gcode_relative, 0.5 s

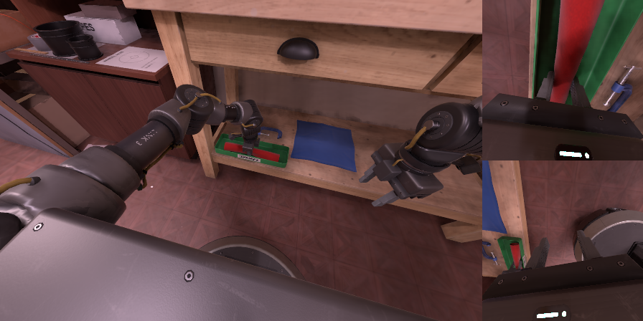R 386 -260 544, 1 1 -100, -95 -30 -1, 55. L 675 107 273, 23 -1 -97, 97 -4 23, 32. Base. Camera 123 18 917, 59 15 -80, 24 -97 0

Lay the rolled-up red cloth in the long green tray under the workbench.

T2 G91 G1 X0.5 Y0.0 Z-6.1 A0.0 B0.0 C0.0 S21.7
